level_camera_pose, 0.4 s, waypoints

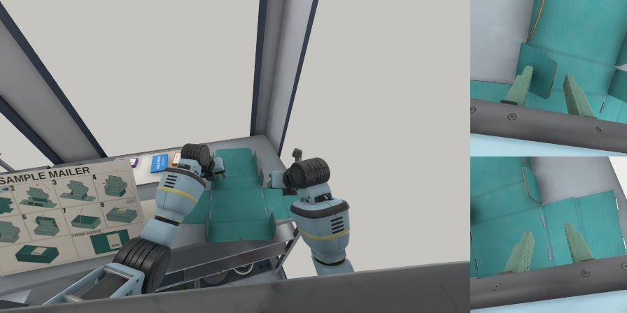R 153 492 383, -16 86 48, 99 15 7, 46. L -72 544 471, 26 91 33, 95 -30 7, 46. Base. Head -5 42. Camera 598, 0 67 74, 100 0 0
R538623346484586548599515507046 L482636368526591533595470507046 B500500500 E500500

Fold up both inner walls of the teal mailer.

R543623338485586549599513507046 L472623360512588546598483507046
